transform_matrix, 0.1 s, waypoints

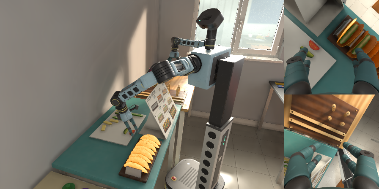R 454 -199 1147, 0 0 -100, -67 -74 0, 53, tips 19 -35 131, 19 35 131, -19 35 131, -19 -35 131. L 224 545 959, -14 -32 -94, -91 42 0, 112, tips 19 66 131, 19 -66 131, -19 -66 131, -19 66 131. Base. Camera -494 1212 1629, 62 -66 -42, -72 -69 1
right matrix: 0.743 -0.670 0.000 0.454 -0.670 -0.743 0.004 -0.199 -0.002 -0.003 -1.000 1.147; gripper: 0.053; thumb: 0.019 -0.035 0.131; index: 0.019 0.035 0.131; middle: -0.019 0.035 0.131; ring: -0.019 -0.035 0.131
left matrix: -0.390 -0.909 -0.144 0.224 -0.853 0.416 -0.317 0.545 0.348 -0.001 -0.938 0.959; gripper: 0.112; thumb: 0.019 0.066 0.131; index: 0.019 -0.066 0.131; middle: -0.019 -0.066 0.131; ring: -0.019 0.066 0.131
base: 0.000 0.000 0.000

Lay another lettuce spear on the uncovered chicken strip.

right matrix: 0.749 -0.662 0.002 0.455 -0.662 -0.749 0.002 -0.199 0.000 -0.003 -1.000 1.147; gripper: 0.054
left matrix: -0.765 -0.580 -0.279 0.283 -0.546 0.814 -0.197 0.577 0.342 0.001 -0.940 0.955; thumb: 0.019 0.065 0.131; middle: -0.019 -0.066 0.132; ring: -0.019 0.065 0.131
base: 0.000 -0.001 -0.001
